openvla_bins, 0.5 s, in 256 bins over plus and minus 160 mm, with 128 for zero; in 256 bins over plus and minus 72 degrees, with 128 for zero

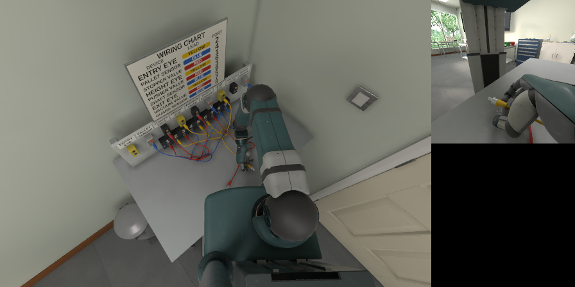R 179 127 980, 52 71 48, -56 70 -43, 3, tips 18 33 106, 18 59 108, 7 44 66. Camera 941, 0 -47 -88

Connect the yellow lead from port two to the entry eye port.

125 129 125 131 132 127 0 128 128 128 128 128 128 128 129 126
